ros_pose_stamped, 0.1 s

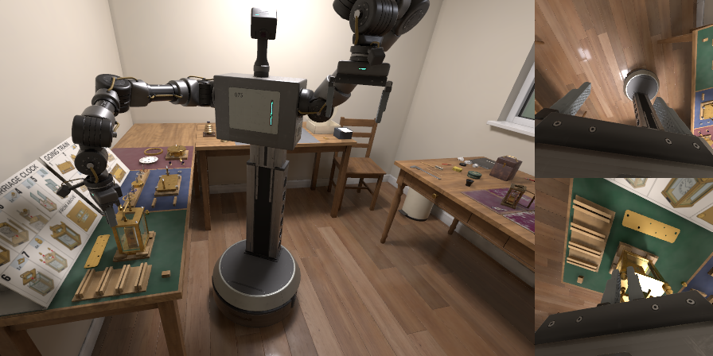R 633 -275 151, -1 2 -100, -43 -90 -1, 13. L 425 375 514, 0 0 -100, 0 -100 0, 110. Base. Camera 1092 357 647, -85 -25 -46, -31 95 5
right_pose: {position: {x: 0.6334, y: -0.2750, z: 0.1515}, orientation: {x: -0.976, y: 0.218, z: 0.004, w: 0.008}}
right_gripper: {position: 0.0128}
left_pose: {position: {x: 0.4248, y: 0.3751, z: 0.5136}, orientation: {x: 1.000, y: 0.000, z: 0.000, w: 0.000}}
left_gripper: {position: 0.1100}
base: {forward: 0.0000, left: 0.0000, turn_left: 0.000}

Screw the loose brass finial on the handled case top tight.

right_pose: {position: {x: 0.6337, y: -0.2752, z: 0.1515}, orientation: {x: -0.876, y: 0.481, z: 0.007, w: 0.005}}
right_gripper: {position: 0.0000}
left_pose: {position: {x: 0.4250, y: 0.3750, z: 0.5135}, orientation: {x: 1.000, y: 0.000, z: 0.000, w: 0.000}}
